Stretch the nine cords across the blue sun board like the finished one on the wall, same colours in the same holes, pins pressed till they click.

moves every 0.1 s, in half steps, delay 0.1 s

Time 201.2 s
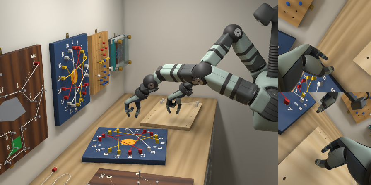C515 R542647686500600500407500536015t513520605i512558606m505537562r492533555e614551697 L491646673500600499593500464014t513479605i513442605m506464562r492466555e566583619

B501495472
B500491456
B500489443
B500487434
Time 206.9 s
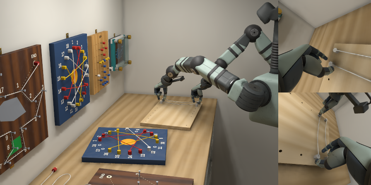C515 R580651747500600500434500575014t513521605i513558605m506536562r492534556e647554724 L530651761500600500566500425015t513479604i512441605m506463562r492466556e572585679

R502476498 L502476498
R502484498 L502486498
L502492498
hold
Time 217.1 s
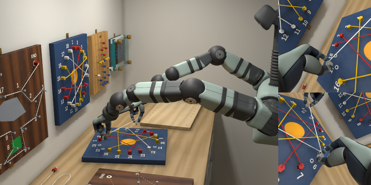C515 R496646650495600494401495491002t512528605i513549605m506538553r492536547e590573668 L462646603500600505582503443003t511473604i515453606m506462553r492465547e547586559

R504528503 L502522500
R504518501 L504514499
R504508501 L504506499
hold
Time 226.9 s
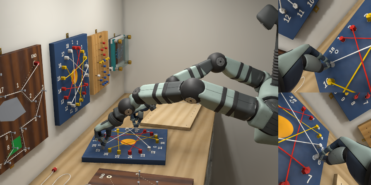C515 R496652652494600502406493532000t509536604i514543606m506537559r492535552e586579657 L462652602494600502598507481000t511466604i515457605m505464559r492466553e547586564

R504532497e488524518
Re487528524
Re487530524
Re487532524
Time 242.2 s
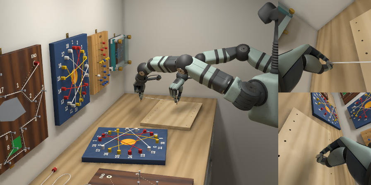C515 R549643720500600501425501434003t511527605i514547606m506538552r492536547e637581734 L501643739500600500532500405002t512471605i513451606m505462553r491464547e553581661

hold
hold
R506498501 L506498501
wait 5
B498504502
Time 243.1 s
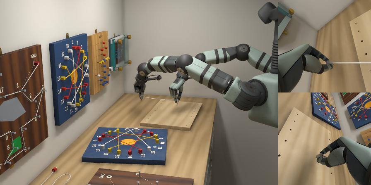C515 R549643721500600501425501434003t511527605i514547606m506538552r492536547e638581734 L501643739500600500532500405002t512471605i513451606m505462553r491464547e553581661

B492514508
B484527515
B476539521
B471547526
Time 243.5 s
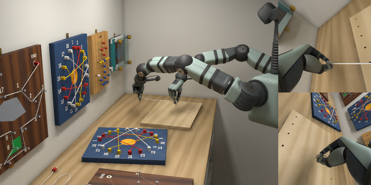C515 R545643710500600500427500432003t511527605i514547606m506538552r492536547e631580722 L496643728500600500535500406002t512471605i513451606m505462553r491464547e549581645

B469550528
B471548527
B475542523
B481532518
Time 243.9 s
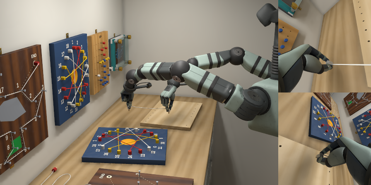C515 R533643675500600501432501426003t511527605i514547606m506538552r492536547e618581697 L483643689500600501542501409002t512471605i513451606m505462553r491464547e543581614

B488518511
B495508505
B496510506
B491522512
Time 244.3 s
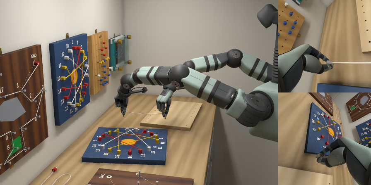C515 R530642664500600501434501425003t511527605i514547606m506538552r492536547e615581689 L480643676500600500545500411002t512471605i513451606m505462553r491464547e542581605

R499500490500500500500 B485536520
B480547526
B477552529
B477552529
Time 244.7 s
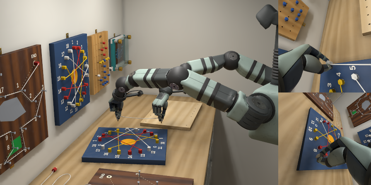C515 R521643640500600500439500421003t511527605i514547606m506538552r492536547e604581667 L470643648500600500550500414002t512471605i513451606m505462553r491464547e537581577

B480547526
R505498509 B484538521
B489526515
B495512507
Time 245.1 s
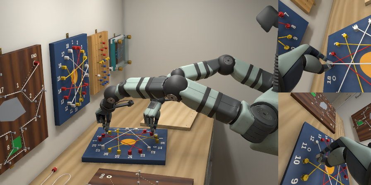C515 R513643611500600501445500416003t511527605i514547606m506538552r492536547e595581647 L462643616500600501556501417002t512471605i513451606m505462553r491464547e533581554

hold
hold
hold
hold
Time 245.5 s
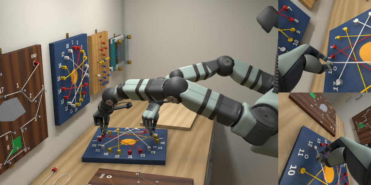C515 R513643610500600500445500416003t511527605i514547606m506538552r492536547e594581647 L462643615500600500557500418002t512471605i513451606m505462553r491464547e533581553

hold
hold
hold
hold
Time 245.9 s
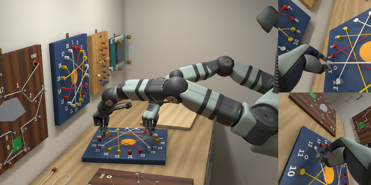C515 R513643608500600500446500416003t511527605i514547606m506538552r492536547e594581646 L461643613500600501557500418002t512471605i513451606m505462553r491464547e533581552

hold
hold
R508500497500500502500 L499498496
R514502496501500504500 L493500495502500498500
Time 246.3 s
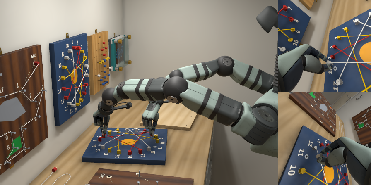C515 R513643609500600500445500416003t511527605i514547606m506538552r492536547e595580646 L461643613500600500557500418002t512471605i513451606m505462553r491464547e533581552

R520508495499498506500 L487508494502498498500
R521518493499498506500 L485516492502498498500
R518526496501500506500 L489524493502498498500
R512530496501500504500 L496528497
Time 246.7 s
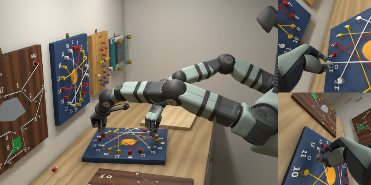C515 R516646607496600500446498416003t510527605i514547606m506538552r492536547e596579650 L458645612502600502558500418002t512471605i513451606m505462553r491464547e532586554

R506528499 L500526498
R504522501 L502520500
R504512501 L504510499
R504506499 L504502499
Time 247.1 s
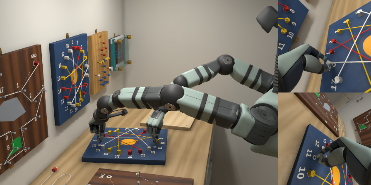C515 R516651607495600500446497416003t510527605i514547606m506538552r492536547e596581650 L457651612502600502558500418002t512471605i513451606m505462553r491464547e531588554

R504500499
hold
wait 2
R504498499 L504498501
R504500499 L504500501
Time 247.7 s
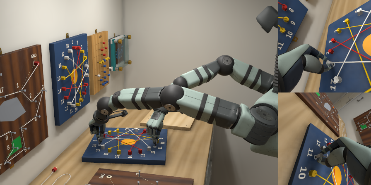C515 R516652607495600500446497416003t510527605i514547606m506538552r492536547e596581650 L457651612502600502558500418002t512471605i513451606m505462553r491464547e531589554

R502504498t505516495r500501500 L502502502
R500506498 L500504500
R500506500 L502506500
R500506500 L504506499
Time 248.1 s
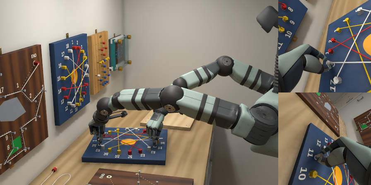C515 R516653607495600500446497416003t511527605i514547606m506538552r492536547e595582650 L457652612502600502558500418002t512471605i513451606m505462553r491464547e530590554

R502506500 L504506499
R504506501 L504506499
hold
R504504501
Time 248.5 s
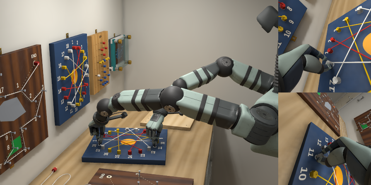C515 R516654607495600500446497416003t511527605i514547606m506538552r492537547e595582650 L457653612502600502558501418002t512471605i513451606m505462553r491464547e530590554

hold
hold
R504504501t503519494i503482493 L504504499t502482493i503517493
R504504501500502500500t503520493i503481492 L504504499500498498500t502480492i503518492
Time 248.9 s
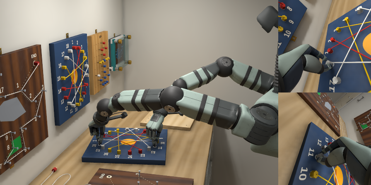C515 R516654607494600500446497416003t511527605i514547606m506538552r492537547e595582650 L457653612502600502558501418002t512471605i513451606m505462553r491464547e530590554

R502506502500510500500 L504506499500490498500i503519492
R502506502500518500500i503480491 L504506499500482500500i502519492
R504506501500524500500 L504504499500474500500t506482494i497519492
R504504501500528500500 L504502499498472500500t509483494
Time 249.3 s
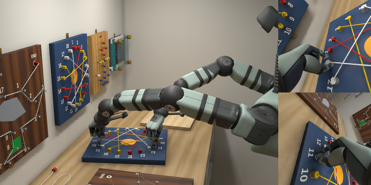C515 R516654607494600501437497422002t509529604i513548606m506538552r492537547e595581650 L457654612502600503567501426000t506468604i517452606m505462553r491464547e531589554

R502504502500522498500 L504502497498480500500t512483494i500519492
L502502498
R502506502500494500500 L502502498500504500500t508480492i503518492
R504506503500482500500 L502504500500516500500
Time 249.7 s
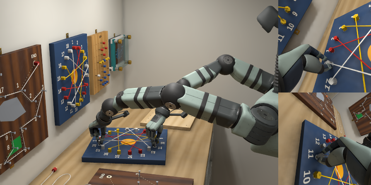C515 R516654607495600501432497427002t509529604i513548606m506538552r492537547e596580650 L457653612502600503572501431002t514471605i515451606m505462553r491464547e531587554

R504506503500472500500 L504504499500528500500t503480493
R504504501500464500500t507519494 L504502501500536500500i495520490
R504504501502462500500 L502500502500538500500t509483493i493519490
R504506503502464500500 L502500502500538500500t513485494
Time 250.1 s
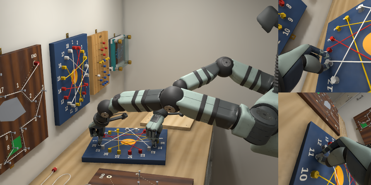C515 R516654607494600500450497413002t511528605i513548606m506538552r492537547e594584650 L457654612503600502554501416000t507469604i517453606m505462553r491464547e530592555

R504506501500470500500 L502502498500530500500t515481493i500518492
R504506501500478498500 L501502496500520500500i502515494
R506506501500494498500t503520493 L504504497500504500500
R506506501500510500500 L504504499500488500500t503479492i502516493
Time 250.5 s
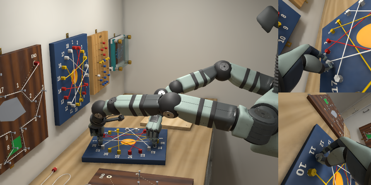C515 R516655607495600499464497407003t512528605i513547606m506538552r492537547e593586648 L457654612503600502541501409002t519471605i515452606m505462553r491464547e529596557

R506506501500524500500 L506502499498476500500
R504506501500532500500 L506502499498470498500t499480492i500519492
R504506501500524500500 L506502501500476498500t501480492i496521490
R504506501500512498500 L506502501500486500500
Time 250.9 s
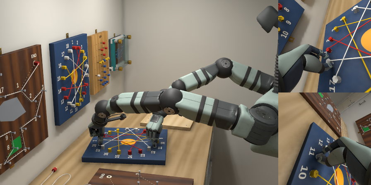C515 R516655607494600500448497415002t511528605i513548606m506538552r492537547e594583650 L457654612503600502556500417001t515471605i516451606m505462553r491464547e530592555

Lt505480492i501520491
Li502518492
hold
Lt501480492i503517493
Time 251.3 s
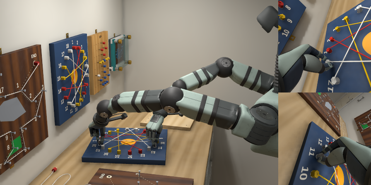C515 R516655607495600500447497416002t511528605i513547606m506538552r492537547e594583650 L457654612502600502558501418002t518471605i515451606m505462553r491464547e530591555

R504506501500502500500 Lt500480492i501519492
L504504499
R504506499500502500500 L502504498500498500500
R504506499500508500500 L501504496500490500500t499481493
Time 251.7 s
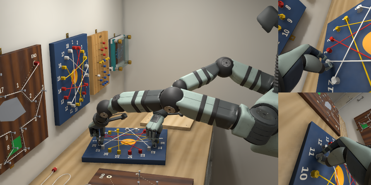C515 R516655607494600500446497416002t511528605i513547606m506538552r492537547e594583650 L457654612502600503558501419001t518471605i514451606m505462553r491464547e530591554

R506508499500518500500 L501506494498482498500
R504508499500526498500e503498506 L501506496498474498500
R504508499500528498500e503498504 L501506496498472500500
R504508499502520500500e500500502 L501506496500478500500
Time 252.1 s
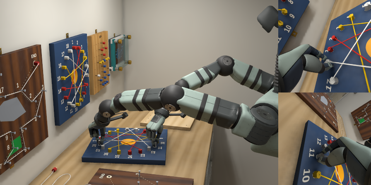C515 R516655607494600500433496426002t510528605i513547606m506538552r492537547e595581651 L457654612502600503570500429001t518471605i514451606m505462553r491464547e531588554

R504508501502510500500e498504500 Lt497481493
R504508501500496498500 L502506498500504500500
R504508501500482498500 L502506498498516500500
R502508502500470498500 L500506498498528500500
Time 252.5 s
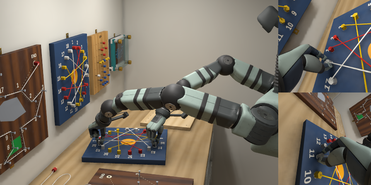C515 R516655607494600501434497425002t510528605i513547606m506538552r492537547e595581651 L457654612502600503569501428001t517471605i514451606m505462553r491464547e531589554

R504508501500464500500 L500508498498536500500
R504510501500462500500 L501508496500538500500
R504510501500464498500 L501508496500536500500
R504510501502470498500 L499508496498530500500
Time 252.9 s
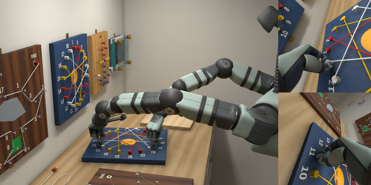C515 R516655607494600499456497410002t510528605i513547606m506538552r492537547e593585649 L457655612503600503548501412001t517471605i514451606m505462553r491464547e529595555

R504510501502478500500 L502508498498520500500
R504510501500494500500 L502508498500504500500
R504510501500510498500 L502508498500488498500
R504510501500524498500 L501508496498474498500
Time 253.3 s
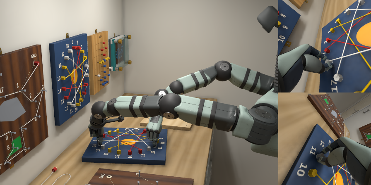C515 R516655607494600499461497408002t510528605i513547606m506538552r492537547e593586649 L457655612503600502544501410001t517471605i514451606m505462553r491464547e529597557

R504510501500532498500 L501508496498468500500
R504510501500524498500 L501508496498476500500
R502510502500512498500 L501508496500488500500
R502510502 L499508496500494500500
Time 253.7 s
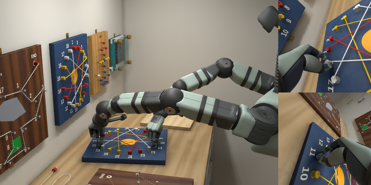C515 R516655607494600500447497415002t509528605i513547606m506538552r492537547e594584650 L457655612502600503557501418001t516471605i514451606m505462553r491464547e530592555

hold
hold
Rt505515495i503485494 L502508498t500485495i502515495
Rt502505499i501495499 Lt500495499i500505499
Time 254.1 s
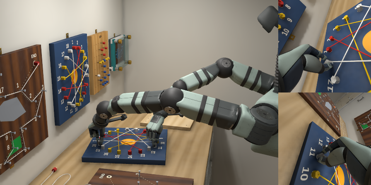C515 R516655607494600500447497416002t509528605i513547606m506538552r492537547e594584650 L457655612502600503558501418002t516471605i515451606m505462553r491464547e530592554

Rt500499500i500501500 Lt500501500i499500500
Li499500500
Rt500499500 Lt500501500i500499500
Rt500499500i499501500
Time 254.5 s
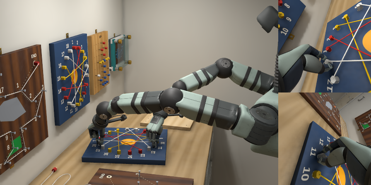C515 R516656607495600500447497416004t509527605i513549606m506538552r492537547e594584650 L457655612502600503558501418004t516473605i514450606m505462553r491464547e530592554

Rt500497500i499503500 Lt500502499i500496499
Rt502493500i499508499m500499502r500499502 Lt498506499i499493499m500501502r500501502
Rt504492499i499509498m500500504r500498505 Lt497506499i499492499m500500504r501502505
Rt505492499i499508498m500499504r500498505 Lt496506499i498493499m500500506r501502506
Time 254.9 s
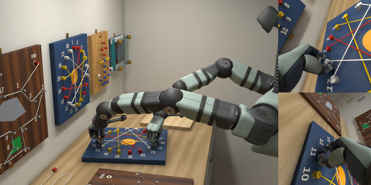C515 R516656607495600500447497416010t510524604i513555605m506538554r492535549e594584650 L456656611502600503558501418009t515476604i514445605m505463554r491465549e530592554

Rt505494500i500502500m499499506r500498505 Lt496504500m500500505r500501505
Ri500499501r500499504 Lt497501500m500501506r500500504
Ri500497501m500499504 Lt499497500i500502500m500501503r500500502
Rt502498501m500500502 Lm500500501r500499500
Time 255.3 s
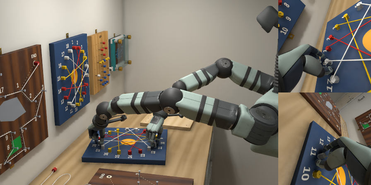C515 R516656607495600500446497416015t513520604i512558605m505536559r492534554e594584650 L456656611503600503558501419013t513478604i512441604m505464561r492466554e530592554

Rt501498501m500500503r500500501 Li501503500m500500499r500500499
Rt500503501 Lm500500498r500500498
Rt500502500i501497499m500501500r500500499 Lt500498500
Rm500501498 Li500501500
Rt500502499m500500498r500500498
Rm500500498r500501498
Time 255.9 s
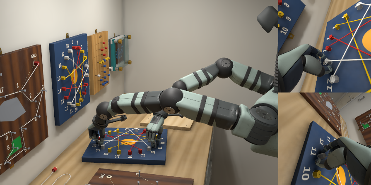C515 R516656607495600500446497416012t513521604i513553604m505537560r492534553e594584650 L457656611502600502558501419009t513476604i513444605m505464559r492466552e530592554

Rt500502500
R502502500
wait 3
R502498500 L502496500
R502494500 L502492500
R502482500 L502480500
R502472500i500498500 L506470501
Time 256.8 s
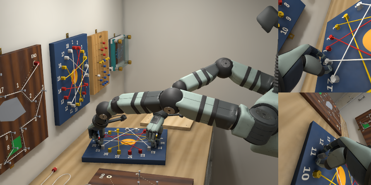C515 R516656607496600500446497416011t513522604i513553604m505537559r492535553e594583650 L456655611503600502558500419008t513475604i513444605m505464559r492466552e530591554

R502470502498500500500 L508468501501500504500t500501501i500498501m500500503r500500503
R502476502496500497500t499502500i499501501m500500503r500499503 L510474501501500508500t500498501i500502501
R500486502494500497500t500504500i500498501 L508486501503500508500t500497500
R500494500t500504500 L506492501t500495500i500505500
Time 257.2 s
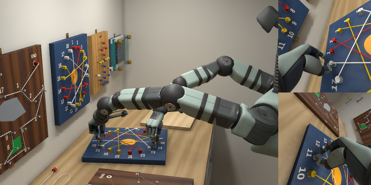C515 R516651607496600498446497416009t513522604i513552605m505537560r492534553e595582650 L457650612500600503558502419009t513475605i513443605m506464561r492466555e531587553

R500498502498500498500t500504500i500495500 L504496499500500502500t500495500i500506500
Rt500504500i501494500 L504498499500500502500t500496500i500506500
Rt500504500i501494500 Lt499495500i500506500
Rt500504500i501494499 L504498499t500495500i501506500
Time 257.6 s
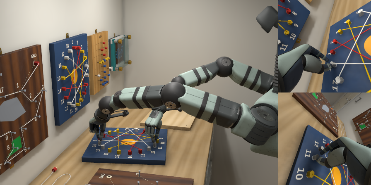C515 R515650607498600496446496416002t513528604i514547606m505537562r492534556e595582650 L457650612498600504558505419000t513469605i513450606m505464562r492466555e531586551

Rt499504500 Lt500495500i501506500
Rt500504500 Lt500498499i500503499
Rt500504500i500499500 Lt500496499i500505499m500500499r500500499
R504500499t500504500 L504500501t500496499i501505499m500500498r500500498
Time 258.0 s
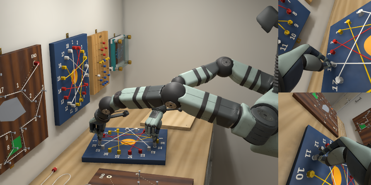C515 R515650607498600496446496416000t513532604i514543605m505537562r492534556e595582650 L457649612498600504558505419000t513465605i514455606m505464562r492466555e531586551

R504502499t500505500 L502502502t501495499i501504499
R504504499t500503499i500497499m500500499r500500499 L502504502t500495499r500500498
R504506499t500503499m500500498r500500498 L502506500i500503499r500500499
R504508499t500503499i500496499 L504506499
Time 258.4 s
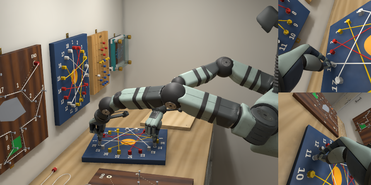C515 R516651607498600496446496416000t512534605i514544605m505537562r492534555e595583650 L457650612498600504558505419000t512466605i514457606m506464560r492466553e531587552

R504508499i501496499m500500498r500501498 L504506499i500504499
R504510499 L502508500t501495499m500499499
R504512499500500500500 L500510500
R504516499t501504499 L500514500m500500499
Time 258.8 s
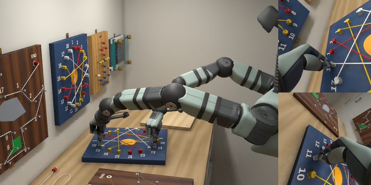C515 R516651607497600496446495416000t512534605i514543606m505537560r492535553e594583650 L457651612497600504558505419000t512465605i514456606m506463560r492466553e531587552

R502520500500498500500 L500518500498502500500
R502526500500490500500 L500524500498510500500
R500530500500480498500t501504499 L498528500498518498500t501494498
R498528498500472498500 L498530498500528498500t501494498
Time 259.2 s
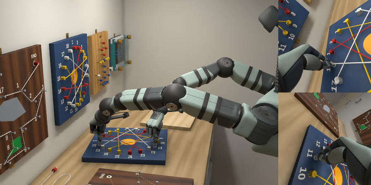C515 R517652607496600496450495413000t512535605i514543606m505537559r492535553e593585650 L457651612496600504554506416000t512465605i514456606m506464559r492466553e530589553

R498526500500464498500 L498532500500536498500
R500526500500462498500 L496530499498538498500i501505498
R500526500500464498500 L496526501498536498500
R500526498500472498500 L498524500500528498500i501506498
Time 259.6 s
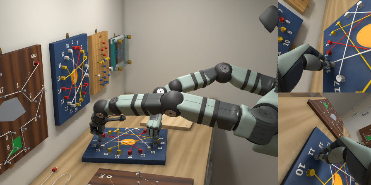C515 R516652607497600496472495404000t513536604i514544606m505537559r492535553e590591646 L457652612497600505532505405000t513463605i514455606m506464559r492466553e529600557

R500526498500480498500 L500524498500520498500
R500526498500488498500 L502524498498512498500
hold
L500524500
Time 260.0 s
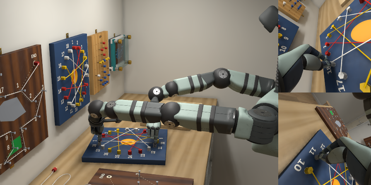C515 R516653607498600495485495401000t514537604i514545606m505537559r492535553e589595644 L457652612498600505520505402000t513462604i514454606m506464559r492466553e529608561

hold
hold
R500520498 L500518500
R500512498 L500510500
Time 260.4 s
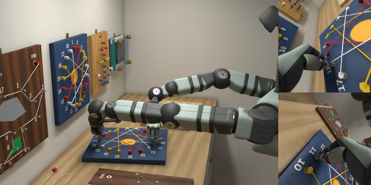C515 R516653607498600495485495401000t514537604i514545606m505537559r492535553e589595644 L457652612498600505520505402000t513462604i514454606m506464559r492466553e529608562

R500492498 L498492498e504514516
R500470498 L500470498t500497499e506506517
R506442501t500498500i500499500 L506442499t500501500i500502500m500500501e502472502
R516424502500504500500t500501500i500499500m500500502r500499502 L516422498i500502499m500500502r500500502e498442486
